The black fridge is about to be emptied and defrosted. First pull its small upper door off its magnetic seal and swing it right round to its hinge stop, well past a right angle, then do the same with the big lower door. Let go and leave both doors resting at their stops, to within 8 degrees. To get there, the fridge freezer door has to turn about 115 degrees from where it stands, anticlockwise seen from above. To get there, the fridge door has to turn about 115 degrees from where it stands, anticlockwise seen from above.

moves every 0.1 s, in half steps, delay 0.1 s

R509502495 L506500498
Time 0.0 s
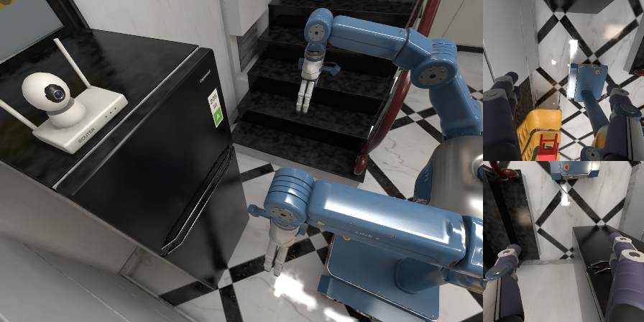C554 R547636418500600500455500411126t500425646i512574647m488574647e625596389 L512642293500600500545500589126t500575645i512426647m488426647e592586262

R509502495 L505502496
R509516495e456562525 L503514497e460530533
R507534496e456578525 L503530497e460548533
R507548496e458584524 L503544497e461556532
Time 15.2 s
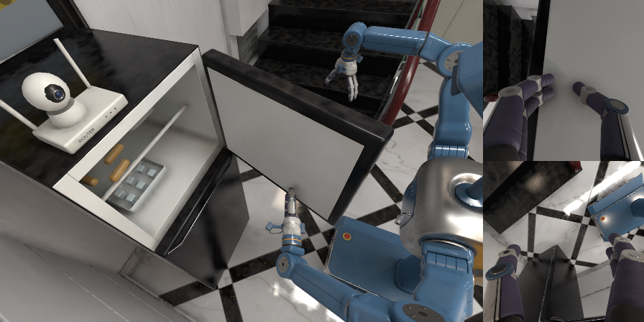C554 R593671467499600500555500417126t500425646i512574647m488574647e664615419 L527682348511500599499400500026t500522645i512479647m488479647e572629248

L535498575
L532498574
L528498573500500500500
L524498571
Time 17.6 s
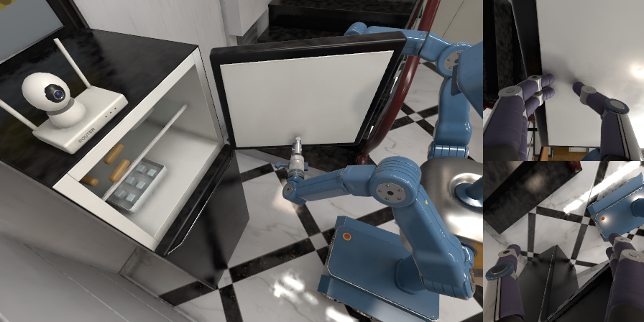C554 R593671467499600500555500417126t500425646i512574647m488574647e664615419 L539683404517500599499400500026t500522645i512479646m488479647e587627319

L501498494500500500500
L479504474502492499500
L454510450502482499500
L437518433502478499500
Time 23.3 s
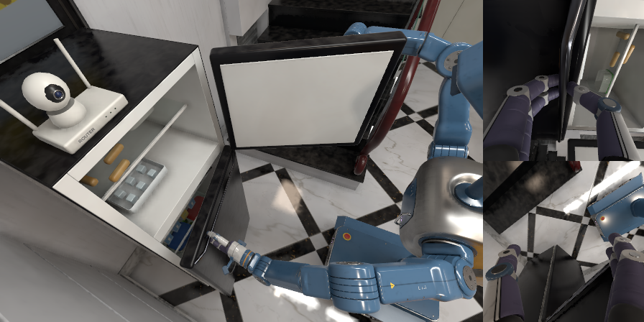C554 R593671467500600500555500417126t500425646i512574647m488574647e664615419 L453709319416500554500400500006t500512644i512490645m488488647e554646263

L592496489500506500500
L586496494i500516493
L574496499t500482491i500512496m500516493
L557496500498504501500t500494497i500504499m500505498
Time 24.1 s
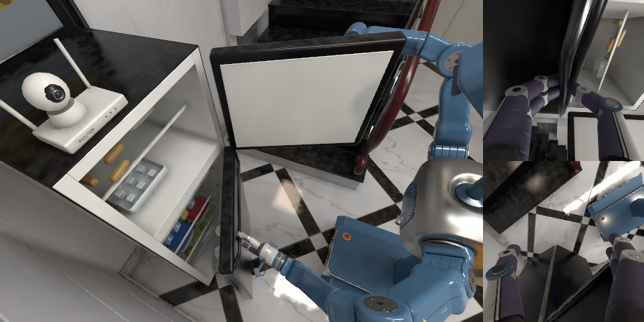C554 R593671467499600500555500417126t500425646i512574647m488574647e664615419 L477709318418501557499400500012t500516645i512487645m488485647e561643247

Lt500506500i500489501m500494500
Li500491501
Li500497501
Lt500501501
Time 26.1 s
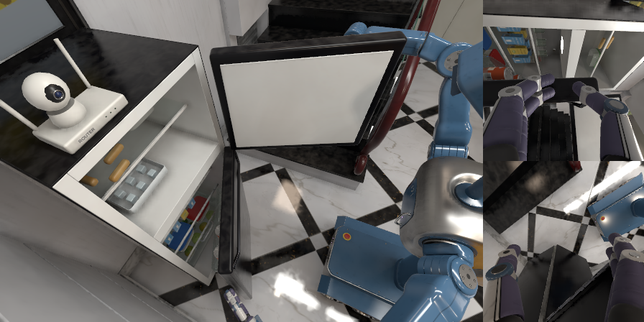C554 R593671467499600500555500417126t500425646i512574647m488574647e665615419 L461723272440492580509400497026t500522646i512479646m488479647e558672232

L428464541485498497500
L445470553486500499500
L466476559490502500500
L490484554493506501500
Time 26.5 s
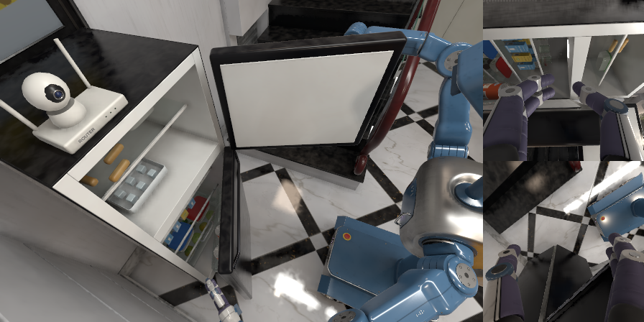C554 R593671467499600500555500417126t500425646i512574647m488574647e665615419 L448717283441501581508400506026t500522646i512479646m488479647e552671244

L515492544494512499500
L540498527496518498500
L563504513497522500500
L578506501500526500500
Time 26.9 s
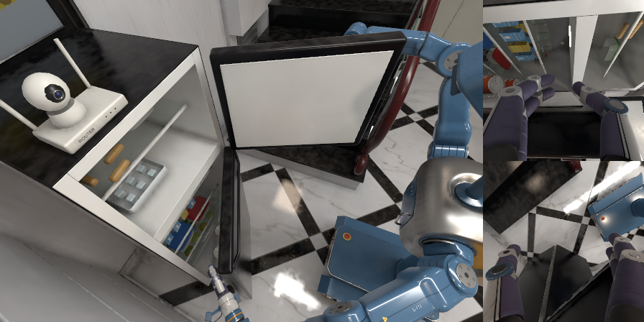C554 R593671467499600500555500417126t500425646i512574647m488574647e664615419 L454718290452503588508401508026t500522646i512479646m488479647e552669245

L594510501502528496500
L602508505503528495500
L605508512505528493500
L606508519506528492500
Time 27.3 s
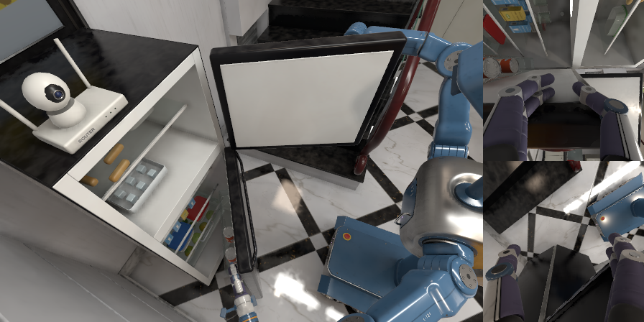C554 R593671467499600500555500417126t500425646i512574647m488574647e664615419 L477721294474501597506400503026t500522646i512479646m488479647e556666237

L601504531508526494500
L595502544506524495500
L588502554503522495500
L580500564503520495500
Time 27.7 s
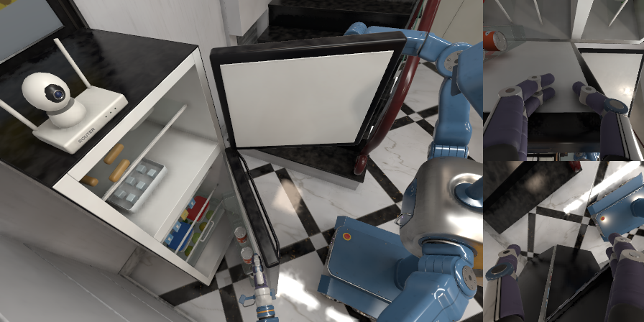C554 R593671467499600500555500417126t500425646i512574647m488574647e664615419 L495722303489498599502400498026t500522646i512479646m488480646e560664233

L575496570502518496500
L568496574500516497500
L563494577500514497500
L560494580500512497500
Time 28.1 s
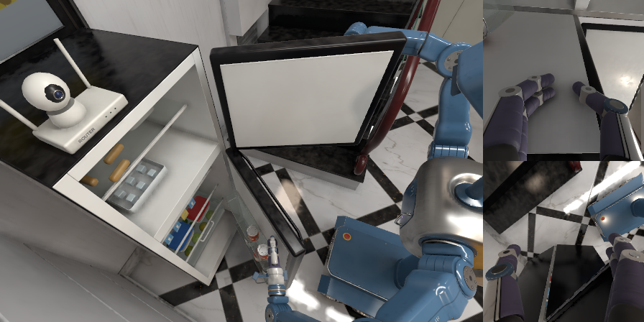C554 R593671467499600500555500417126t500425646i512574647m488574647e664615419 L509722320501497600500400497026t500522646i512479646m488480646e557659239

L556494578499510498500
L552492579497510500500
L548492577497508500500
L546494579497506500500
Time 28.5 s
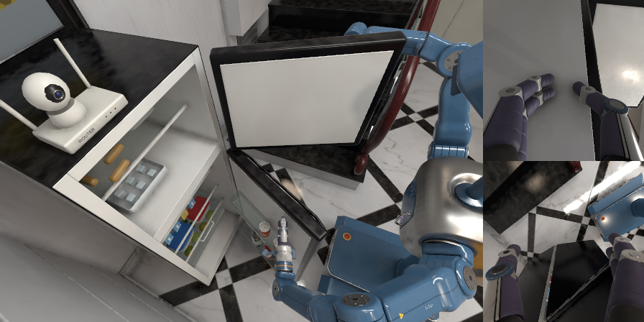C554 R593671467499600500555500417126t500425646i512574647m488574647e664615419 L520721338509498600499400498026t500522646i512479646m488480646e554652254

L542494577497506500500
L538494578
L535496575500504500500
L531496573
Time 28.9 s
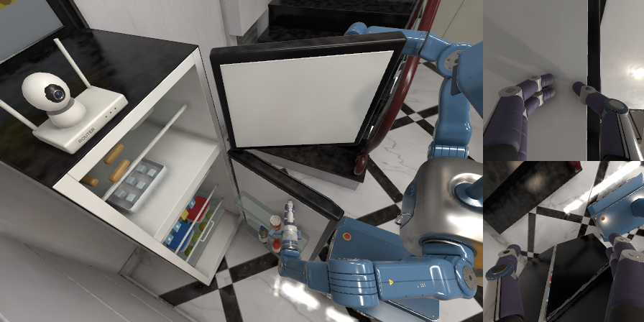C554 R593671467499600500555500417126t500425646i512574647m488574647e665615419 L528720355513499599499400499026t500522646i512479646m488480646e553647274

L530496571498502501500
L528496573
L526496569500502500500
L526498569
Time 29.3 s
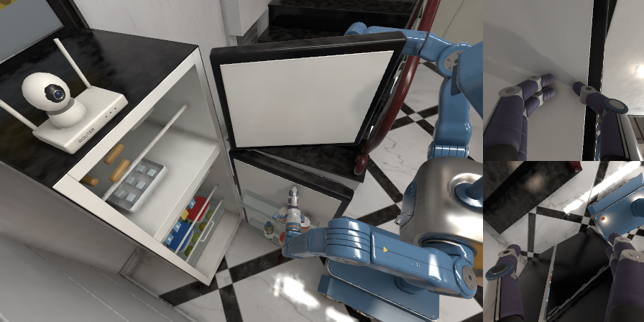C554 R593671467499600500555500417126t500425646i512574647m488574647e665615419 L534720371515500599499400500026t500522646i512479646m488480646e556645294

L523498566
L521498563500500500500
L517498559
L516500554
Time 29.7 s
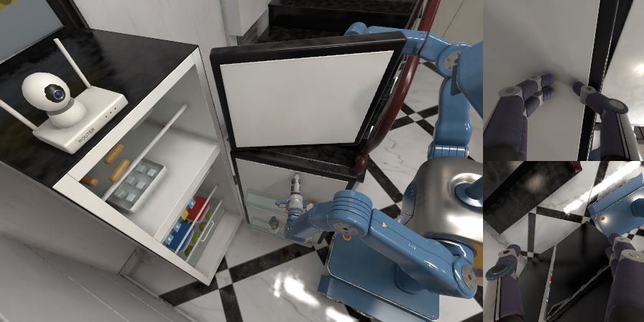C554 R593671467499600500555500417126t500425646i512574647m488574647e664615419 L538720385515500599499400500026t500522646i512479646m488480646e563645311

L515500550
L511498545
L509500539502500499500
L507500533
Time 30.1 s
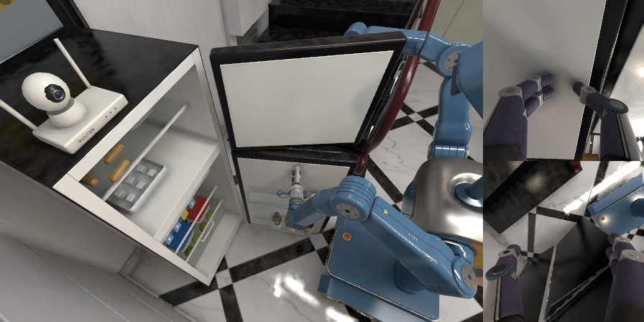C554 R593671467499600500555500417126t500425646i512574647m488574647e664615419 L540720395515500599499400500026t500522646i512479646m488480646e568647321

L506500529500502500500
L503498526500502500500
L504500520
L503500516
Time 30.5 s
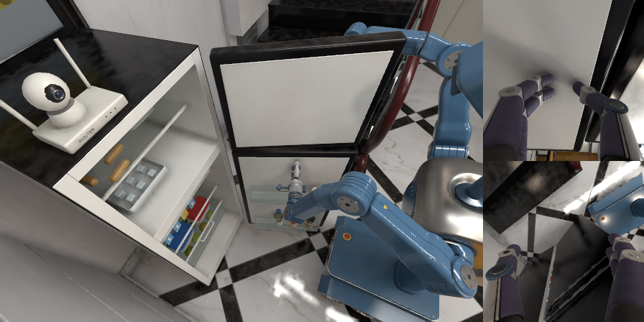C554 R593671467499600500555500417126t500425646i512574647m488574647e664615419 L540721401516499599498400500026t500522646i512479646m488480646e570649325

L503498513502500499500
L503498510
L502500506
hold
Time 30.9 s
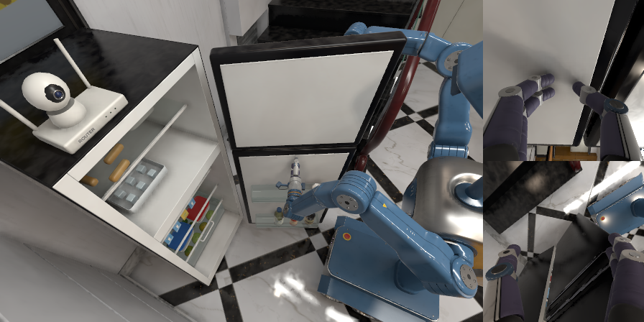C554 R593671467499600500555500417126t500425646i512574647m488574647e664615419 L540721404516499599498400499026t500522646i512479646m488480646e570651326

hold
L504496499
hold
hold
hold
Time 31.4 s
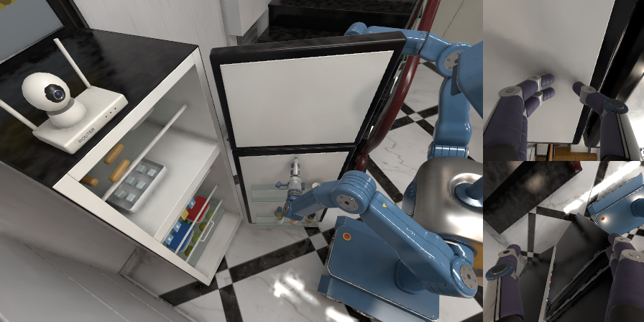C554 R593671467499600500555500417126t500425646i512574647m488574647e664615419 L540721404516499599498400499026t500522646i512479646m488480646e570651326

L506496501
L507496502
hold
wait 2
L500496484
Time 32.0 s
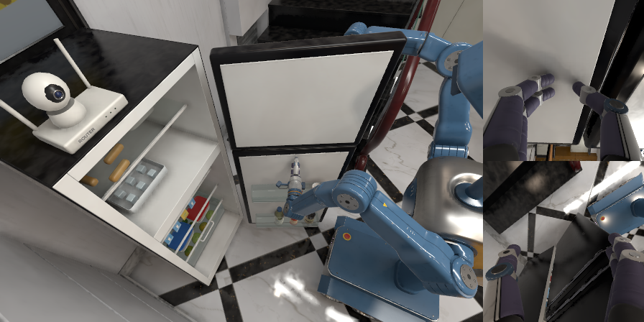C554 R593671467499600500555500417126t500425646i512574647m488574647e664615419 L540721404516499599498400499026t500522646i512479646m488480646e571651326

L498492468t500506500i500495500m500494500
L495488447t500517500i500483500m500482500
L492486434t500528500i500472500m500471500
L491484425t500534500i500465500m500465500
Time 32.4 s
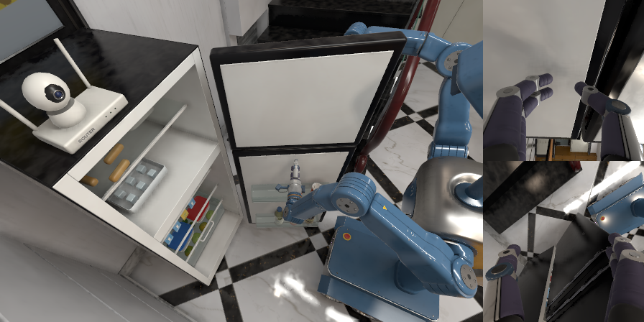C554 R593671467499600500555500417126t500425646i512574647m488574647e664615419 L539720396516499599498400499047t500533646i512469647m488469647e567647319

L489484426t500537499i500462499m500462499
L491486435t500523500i500474499m500474499
L493488447
L496492460t500506499
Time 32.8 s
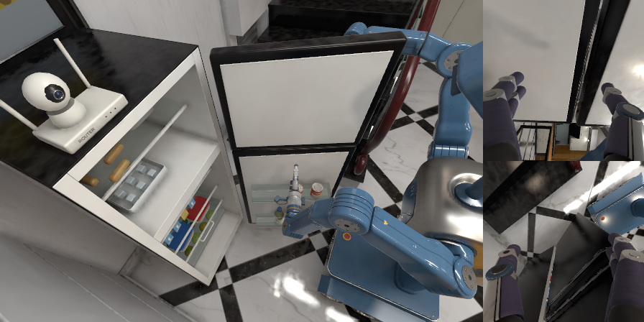C554 R593671467499600500555500417126t500425646i512574647m488574647e664615419 L536717381516499599498400499126t500572646i512428647m488428647e561643305

L498494473i500499500
Lt500502499
hold
Lt500499500
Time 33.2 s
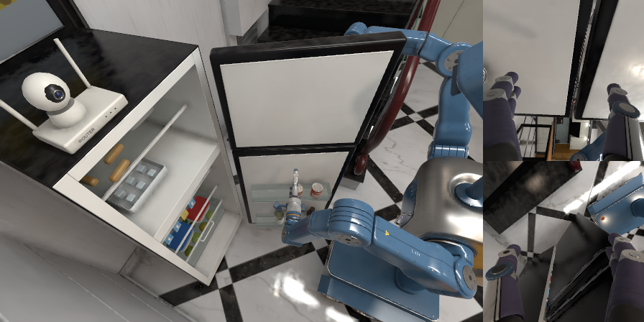C554 R593671467499600500555500417126t500425646i512574647m488574647e664615419 L535716377516499599498400499126t500576646i512426646m488426646e560643301

hold
hold
hold
L500498497
hold
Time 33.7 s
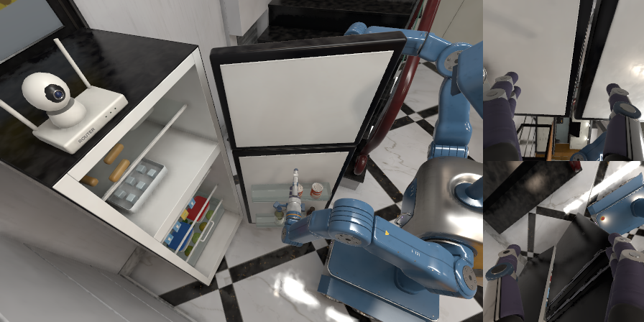C554 R593671467499600500555500417126t500425646i512574647m488574647e664615419 L535716377516499599498400499126t500575646i512426646m488426646e560643301

hold
hold
hold
hold
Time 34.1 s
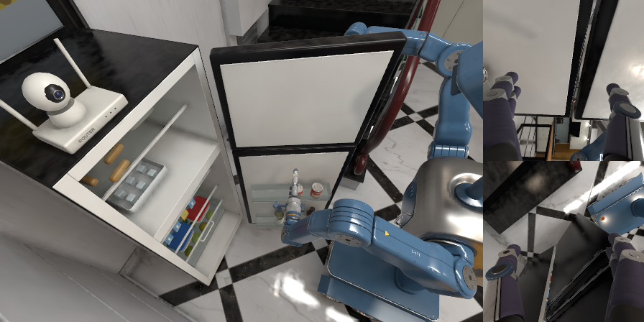C554 R593671467499600500555500417126t500425646i512574647m488574647e664615419 L535716377516499599498400499126t500575646i512426646m488426646e560643301

hold
hold
hold
hold
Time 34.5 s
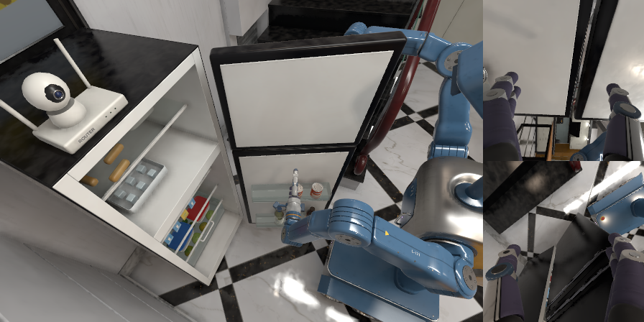C554 R593671467499600500555500417126t500425646i512574647m488574647e664615419 L535716377516499599498400499126t500575646i512426646m488426646e560643301

done
